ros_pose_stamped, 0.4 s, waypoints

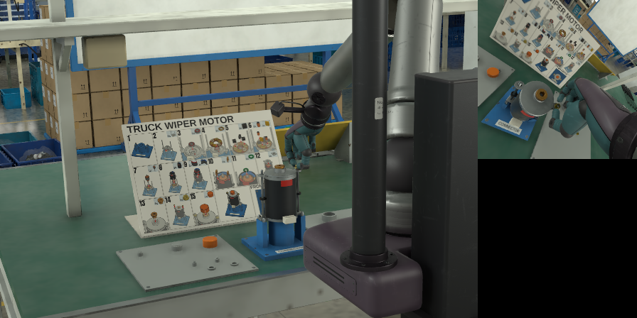R 561 -30 180, 1 -1 -100, 100 -2 1, 8, tips 18 31 106, 18 63 108, 7 44 74, -10 40 66, -22 39 59. Base. Camera -1074 771 662, 90 -36 -24, -38 -93 -3
pose: {position: {x: 0.5614, y: -0.0296, z: 0.1804}, orientation: {x: 0.714, y: 0.700, z: -0.002, w: 0.006}}
gripper: {position: 0.0077}
thumb: {thumb_x: 0.0176, thumb_y: 0.0309, thumb_z: 0.1065}
index: {index_x: 0.0176, index_y: 0.0634, index_z: 0.1080}
middle: {middle_x: 0.0067, middle_y: 0.0438, middle_z: 0.0737}
ring: {ring_x: -0.0101, ring_y: 0.0404, ring_z: 0.0658}
little: {little_x: -0.0217, little_y: 0.0385, little_z: 0.0594}
base: {forward: 0.0000, left: 0.0000, turn_left: 0.000}

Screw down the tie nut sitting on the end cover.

pose: {position: {x: 0.5645, y: -0.0291, z: 0.1820}, orientation: {x: 0.451, y: 0.892, z: 0.008, w: 0.005}}
thumb: {thumb_x: 0.0173, thumb_y: 0.0309, thumb_z: 0.1064}
index: {index_x: 0.0175, index_y: 0.0633, index_z: 0.1079}
middle: {middle_x: 0.0066, middle_y: 0.0437, middle_z: 0.0734}
ring: {ring_x: -0.0101, ring_y: 0.0404, ring_z: 0.0653}
little: {little_x: -0.0213, little_y: 0.0386, little_z: 0.0589}
base: {forward: 0.0001, left: -0.0002, turn_left: 0.000}
